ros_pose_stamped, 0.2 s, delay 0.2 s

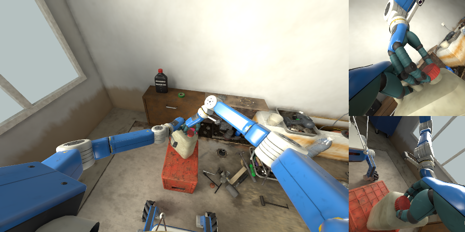R 600 -14 514, 0 1 -100, -33 94 1, 35, tips 16 22 124, 21 73 125, 3 71 125. L 648 37 502, 47 -27 -84, -73 42 -55, 0, tips 15 -44 123, 21 -56 124, 4 -56 125. Base. Head 9 44. Camera 135 14 1098, 71 11 -70, 15 -99 0
right_pose: {position: {x: 0.5997, y: -0.0137, z: 0.5137}, orientation: {x: -0.166, y: 0.986, z: 0.004, w: 0.002}}
right_gripper: {position: 0.0353}
right_thumb: {thumb_x: 0.0157, thumb_y: 0.0216, thumb_z: 0.1243}
right_index: {index_x: 0.0208, index_y: 0.0730, index_z: 0.1251}
right_middle: {middle_x: 0.0033, middle_y: 0.0708, middle_z: 0.1249}
left_pose: {position: {x: 0.6477, y: 0.0370, z: 0.5022}, orientation: {x: -0.481, y: 0.829, z: -0.247, w: 0.141}}
left_gripper: {position: 0.0000}
left_thumb: {thumb_x: 0.0147, thumb_y: -0.0441, thumb_z: 0.1232}
left_index: {index_x: 0.0213, index_y: -0.0557, index_z: 0.1244}
left_middle: {middle_x: 0.0043, middle_y: -0.0555, middle_z: 0.1246}
base: {forward: 0.0000, left: 0.0000, turn_left: 0.000}
head: {pan: 0.155, tilt: 0.772}

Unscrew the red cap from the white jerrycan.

right_pose: {position: {x: 0.5987, y: -0.0149, z: 0.5189}, orientation: {x: -0.173, y: 0.985, z: 0.000, w: 0.001}}
right_gripper: {position: 0.0203}
right_thumb: {thumb_x: 0.0167, thumb_y: 0.0536, thumb_z: 0.1133}
right_index: {index_x: 0.0201, index_y: 0.0499, index_z: 0.1183}
right_middle: {middle_x: 0.0047, middle_y: 0.0622, middle_z: 0.1217}
left_pose: {position: {x: 0.6472, y: 0.0369, z: 0.5030}, orientation: {x: -0.480, y: 0.830, z: -0.246, w: 0.142}}
left_thumb: {thumb_x: 0.0147, thumb_y: -0.0471, thumb_z: 0.1212}
left_index: {index_x: 0.0210, index_y: -0.0529, index_z: 0.1240}
left_middle: {middle_x: 0.0043, middle_y: -0.0554, middle_z: 0.1246}
base: {forward: 0.0001, left: -0.0001, turn_left: 0.001}
